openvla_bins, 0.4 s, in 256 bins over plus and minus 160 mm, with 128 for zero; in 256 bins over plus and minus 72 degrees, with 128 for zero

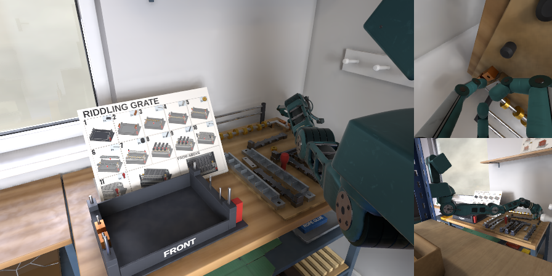R 362 -76 1231, -7 31 95, -88 43 -21, 10, tips 0 0 152, 18 10 112, -17 10 113. Base. Camera 562, -1 -89 -46

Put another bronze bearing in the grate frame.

128 137 132 128 128 128 18 128 128 128 128 128 128 128 128 128 128 128 128
